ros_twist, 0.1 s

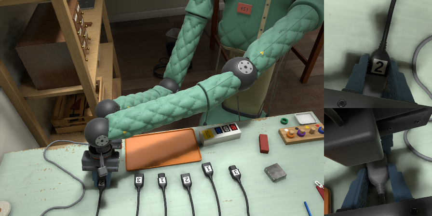R 997 -275 22, 75 32 -58, 47 -87 13, 31. L 1039 -253 20, 28 -1 -96, 47 -87 15, 30. Camera 1317 168 799, -61 -36 -70, -46 89 -6

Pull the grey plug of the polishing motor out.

right_twist: {linear: {x: -0.001, y: -0.001, z: 0.000}, angular: {x: 0.00, y: 0.00, z: 0.00}}
right_gripper: {position: 0.000}
left_twist: {linear: {x: 0.000, y: -0.001, z: 0.000}, angular: {x: 0.00, y: 0.00, z: 0.00}}
left_gripper: {position: 0.000}
